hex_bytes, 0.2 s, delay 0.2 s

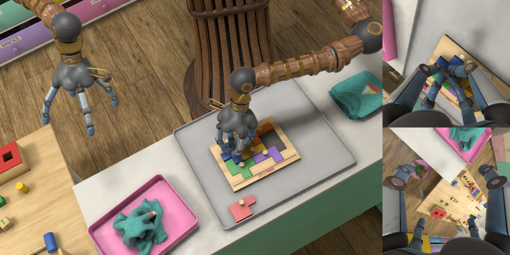R -526 1105 723, -16 91 -37, -86 -31 -40, 195, tips 0 -110 179, 109 0 179, 0 109 179, -109 0 179. L -72 1351 674, -19 92 -34, -27 28 92, 12, tips 0 17 177, 15 0 178, 0 -15 178, -17 0 177. Camera 2202, -14 86 49, 99 16 0

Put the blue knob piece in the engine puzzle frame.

8008008008008008000008008008008008008008008008008008008007FD80380B800800800FFF80D7F58018047F380480E80A8027FC80080C
